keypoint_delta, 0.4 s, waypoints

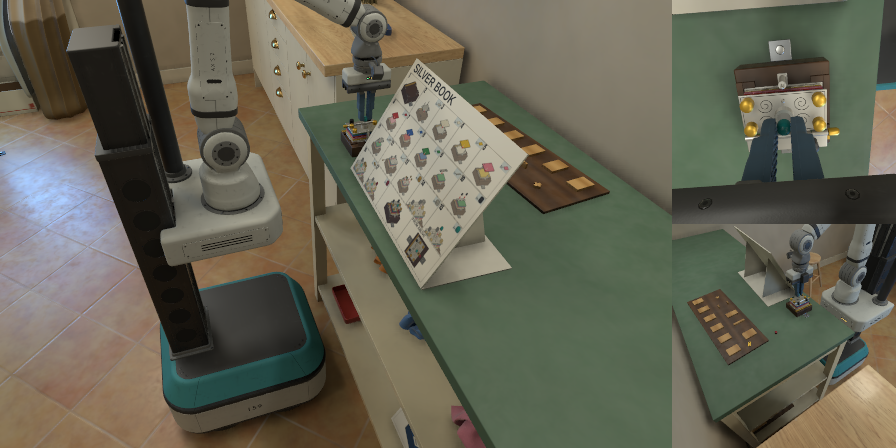R 71 562 1103, 0 100 -1, -95 0 -30, 11. Base. Camera 1506, 0 64 77, 100 1 0

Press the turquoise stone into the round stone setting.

R499512500492500497512500503 B500500500
